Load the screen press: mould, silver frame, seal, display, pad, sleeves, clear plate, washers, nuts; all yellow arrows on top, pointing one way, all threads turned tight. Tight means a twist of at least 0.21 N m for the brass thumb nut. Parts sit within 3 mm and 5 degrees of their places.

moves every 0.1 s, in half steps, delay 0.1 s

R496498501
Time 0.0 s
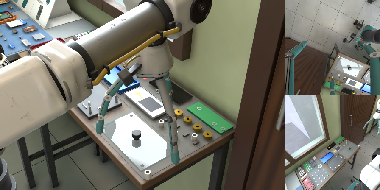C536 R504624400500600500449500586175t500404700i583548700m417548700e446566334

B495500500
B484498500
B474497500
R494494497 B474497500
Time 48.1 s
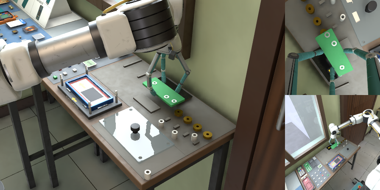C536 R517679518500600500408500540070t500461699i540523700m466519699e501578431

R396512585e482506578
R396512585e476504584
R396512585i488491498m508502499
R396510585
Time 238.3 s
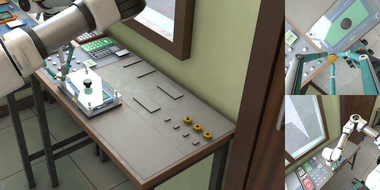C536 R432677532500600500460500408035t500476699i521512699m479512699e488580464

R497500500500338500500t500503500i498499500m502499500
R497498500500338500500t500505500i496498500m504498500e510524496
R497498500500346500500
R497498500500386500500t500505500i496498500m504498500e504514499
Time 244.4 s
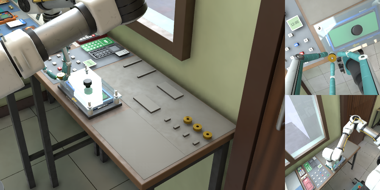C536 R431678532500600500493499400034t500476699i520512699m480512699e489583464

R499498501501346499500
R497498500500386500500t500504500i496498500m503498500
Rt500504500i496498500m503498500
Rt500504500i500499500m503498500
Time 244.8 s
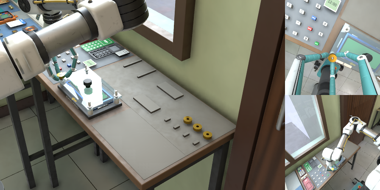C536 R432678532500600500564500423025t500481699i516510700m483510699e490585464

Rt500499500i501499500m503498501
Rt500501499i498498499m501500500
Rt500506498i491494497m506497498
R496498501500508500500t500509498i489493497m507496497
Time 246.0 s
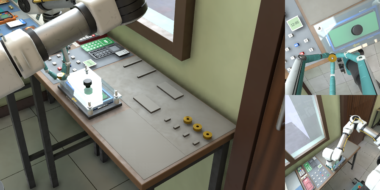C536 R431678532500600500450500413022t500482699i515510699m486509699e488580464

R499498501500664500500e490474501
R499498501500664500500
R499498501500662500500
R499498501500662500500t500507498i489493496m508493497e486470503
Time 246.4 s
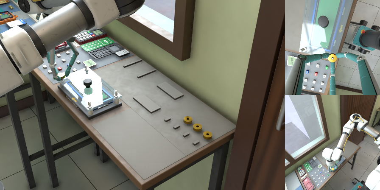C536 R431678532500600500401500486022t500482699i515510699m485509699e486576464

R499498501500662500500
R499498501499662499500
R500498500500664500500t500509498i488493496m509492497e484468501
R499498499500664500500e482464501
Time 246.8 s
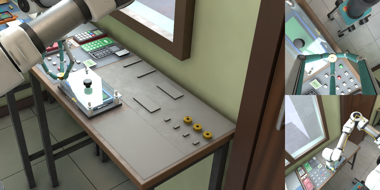C536 R432678532500600500427500568022t500482699i515510699m486509699e484571465

R499498499500664500500i487492495m509492496
R499500499500662500500t500509497e475460506
R497498500500662500500t500507498i489493496m508493497
R497498500500662500500t500506498i490494496m506493497e470456504
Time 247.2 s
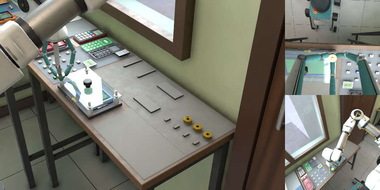C536 R432678532500600500508500600022t500483699i515510699m486509699e480564466

R497498500500662500500i491494497m506494498
R497498500500662500500e463454506
R497498500500664500500
R496498499500664500500e453448507
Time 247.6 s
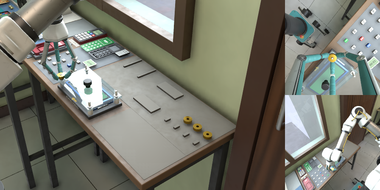C536 R432678532500600500583500556022t500482699i515510699m485509699e474557466

R496498499500664500500
R497498500500646500500t500505499i493496498m505495498
R497498500500562500500t500501499i498499499m502498499
R497498500500466500500t500499500i501500500m499500500e513512499
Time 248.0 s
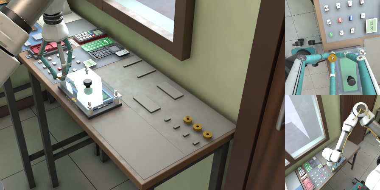C536 R432678532500600500599500484023t500482699i515510700m485509699e467550468

R497498500500392500500t500498500i501500500m499500500
R497498500500356500500t500498500i501500500m498501500
R497500500500344500500t500498500i502500500m498502500e549554493
R499500501500340500500t500497500i503502500m497502500
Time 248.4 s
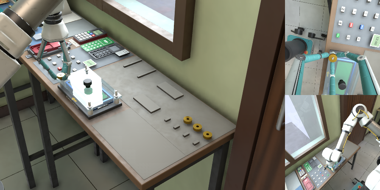C536 R431678532500600500588501548028t500480699i517511700m482510699e474556466

R499498501501338499500e538548493
R499498501501338499500i502501500m498501500
R499498501500338500500t500499500e530544496
R499500501500338500500
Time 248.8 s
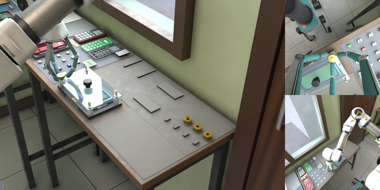C536 R432678532500600500518500598033t500477699i520513700m480512699e480564465

R496498501500338500500m499500500
R497500500500338500500e525542494
R497498500500338500500
R497498500499338499500e517534497
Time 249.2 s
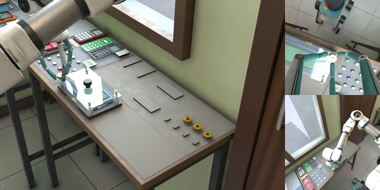C536 R432678532500600500434500575034t500477699i520513700m479512699e484570465

R497498500499338499500
R499498501500338500500e514530497
R499500501500338500500
R499498501500336500500e511526497
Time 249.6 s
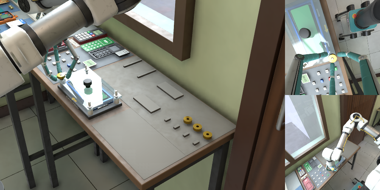C536 R432678532500600500400500496034t500477699i520513700m479512699e486576464

R497500500500336500500
R497498500500336500500
R497500500500338500500e511528497
R496498501500338500500
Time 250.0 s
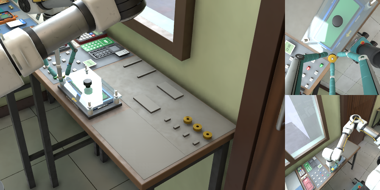C536 R432678532500600499441499419034t500477699i520513700m479512699e488580464

R497500500500338500500e508522497
R497498500500338500500t500502500i497497499m502499500
R499498501500338500500t500504500i495496499m504498500e508522497
R497498500500346500500i496497500m504498500
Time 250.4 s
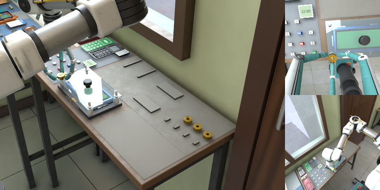C536 R432678532500600500526499403029t500479699i518510699m481511699e489584464

R497500500500386500500t500504500i496498500m504498500
R497498500t500504500i501500500m504498500
Rt500499500i501500500m504498500
Rt500501500i500498500m501500500
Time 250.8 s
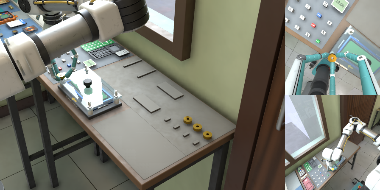C536 R432678532500600500568500427025t500481700i517510700m484509700e490586464

Rt500504499i492495498m505497498
Rt500508498i490494497m509495497
R499498501500508500500t500507498m508495497e500494497
R497498500500550500500m509495497e497492500
R497498500500598500500
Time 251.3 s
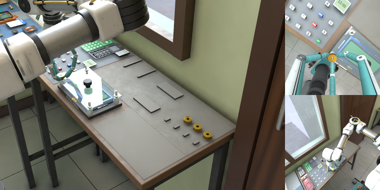C536 R432678532500600500567500426023t500482699i516509700m485509699e490585464

R499500501500634500500i490495497e497482497
R499498501500652500500m508493497
R497498503500658500500t500507498
R497498503500662500500e493480501
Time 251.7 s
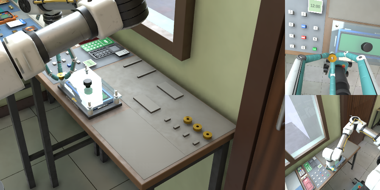C536 R432678532500600500503500400022t500482699i515509700m486509699e489583464

R499498501500662500500
R499498501500662497500e492470500
R499500501499662499500i489495496m508492496
R499500501499662499500t500507498i488494496m510491496e487472504
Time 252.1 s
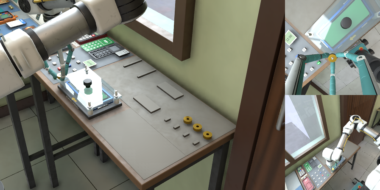C536 R432678532500600500424500435022t500482699i515509700m486509700e487579464

R499498501500664500500t500508497i487494495m511490495
R499498501500664500500e486470500
R499498501501664499500
R499498501500662500500
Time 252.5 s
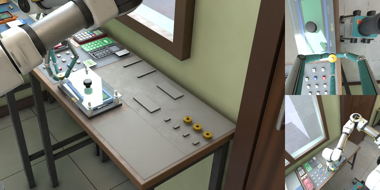C536 R432678532500600500402500519022t500483699i515510699m486509699e485574465

R499498501500662500500e486468500
R500498500500662500500
R499498499500662500500e480464503
R499498499500662500500
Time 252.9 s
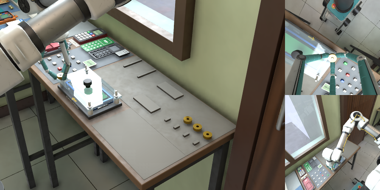C536 R432678532500600500453500588022t500482699i515510699m486509699e483569465

R499498499500662500500e473456504
R497498500500664500500t500507498i489494496m508491496
R497498500500664500500i490495497m507492497
R497498500500664500500i489494496m508491496e467460507
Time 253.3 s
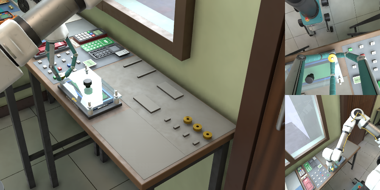C536 R432678532500600500540500592022t500482699i515509699m486508699e478562466

R497498500500662500500i491495497m508492497e462454507
R497498500500662500500t500506499i492496498m507493498
R496498499500662500500e449446509
R496498499500646500500t500505499i494497498m505495498
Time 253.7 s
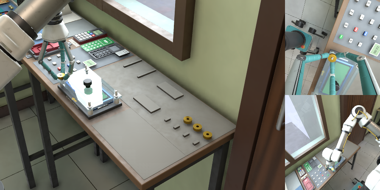C536 R432678532500600500596500526022t500482699i515510699m485508699e472554467

R497498500500564500500t500501499i498498499m502498499
R497498500500468500500t500499500i500500499m499500500
R497498500500392500500t500498500i501500500m499500500e541540493
R497494500500356500500t500498500i501500500m498500500
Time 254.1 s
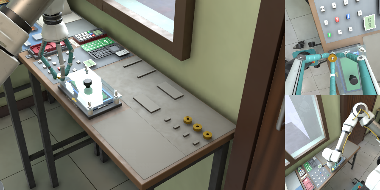C536 R432678532500600500600500498025t500481699i516511699m484509700e471554467

R497494500500342500500t500498500i502500500m498501500e545552491
R499492501500340500500t500498500i502501500m498502500
R499492501500338500500t500499500m499501499e538546490
R499490501500338500500i502501500m498502500e533544493
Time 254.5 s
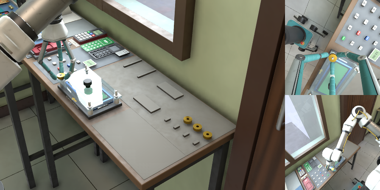C536 R432677532500600500567500574030t500478699i518511699m482510700e478561465

R497492500499338499500t500499500m498501500e530540493
R497494500499338499500t500498500i502500500e527542496
R499494501500338500500
R499496501500338500500e524542496
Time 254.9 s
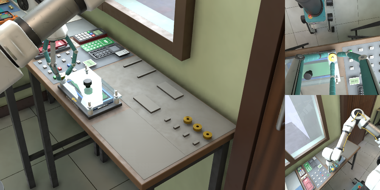C536 R432676532500600500484500599033t500477699i520512699m480511700e482568465

R497498500500338500500
R499498501500338500500e518536496
R497500500500338500500
R497498503500336500500e513530499
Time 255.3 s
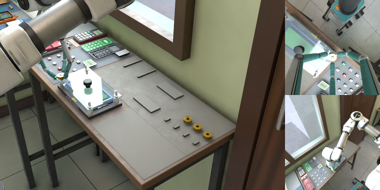C536 R432676532500600500413500549034t500476699i520512699m480512700e486574464

R499498501500336500500
R496498501500336500500
R497500500500338500500e513528496
R497500500501338499500
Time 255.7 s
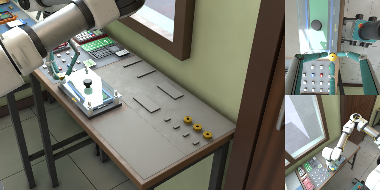C536 R432676532500600500407499462034t500476699i520512699m480512700e488579464

R497498500501338499500
R497498500500338500500e508528500
R499498501500338500500
R499498501500338500500t500501501i498499500m503499500e507522499
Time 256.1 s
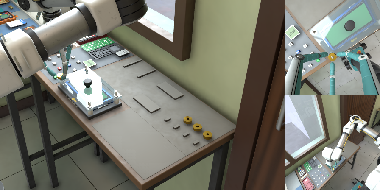C536 R432676532500600500472500404034t500476699i520512699m480512700e489583464

R497498500500338500500t500507501i493496500m507496500
R497498500500346500500t500503500i499499500m501499500
R497500500500386500500t500505498i493496498m507496498e504514499
Rt500506498i491495497m510495497
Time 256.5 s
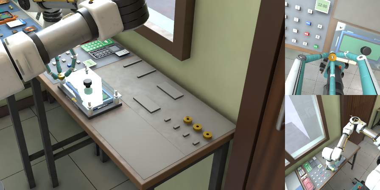C536 R432676532500600500555500416025t500481699i517510699m483509700e490586464

Rt500509498i488493497m512493497
Rt500505499i493496498m508496498
Rt500503499i493496498m508496498
Rt500504499i492495497m509495497
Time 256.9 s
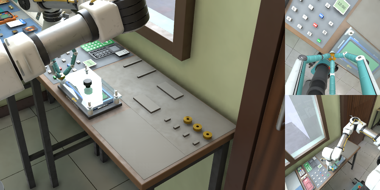C536 R432676532500600500570500428015t500486698i512507698m488506699e490586463

R496502501500500500500t500505498i490494496m511495496
Rt500506498i489494496m512494496
Rt500507497i487493495m513493495
R496506501t500509497i486492494m515492494
R496510501500506500500t500510497i485491494m516491494
R497516500500538500500t500511496i483490493m517491493
R497520500500572500500t500512496i482489493m519490492
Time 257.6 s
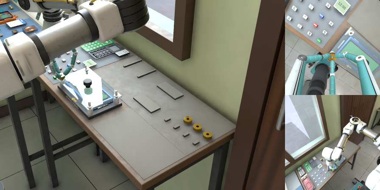C536 R432676532500600500567500425014t500487698i512507698m488507698e490586464

R497520500500600500500t500513496i481489492m520489492
R497520500500614500500t500514495i479488491m521488491e499500501
R499520501500620500500e497498503
R499520501499620501500e496496504
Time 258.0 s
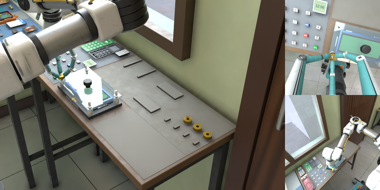C536 R432676532500600501516500401014t500487697i512507698m488507698e490585464

R499520501499622501500e497496503
R497520500499620501500e497492500
R497520500500614500500
R497520500500604500500
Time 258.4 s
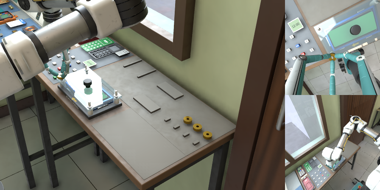C536 R432676532500600500454500411014t500487697i512508697m488507698e489582464

R497520500500598500500
R499520501499594501500
R499520501497594500500e497494503
R499520501499594499500
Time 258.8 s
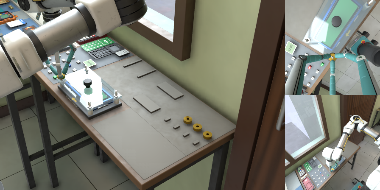C536 R432676532500600500416500446015t500487697i513507697m488508698e488581464

R499520501499594499500
R497520500500592500500
R499520501500592500500
R499520499500592500500e497492500
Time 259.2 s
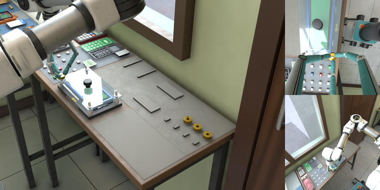C536 R431676532500600500400500493015t500487697i515505697m490509697e487579464

R499520499499594499500
R499520499500590500500
R499520499499566501500
R499520496499540501500
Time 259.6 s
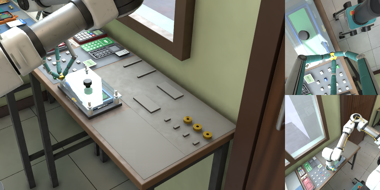C536 R432676533500600500407500538016t500487697i517502697m493510697e486576464

hold
hold
hold
hold
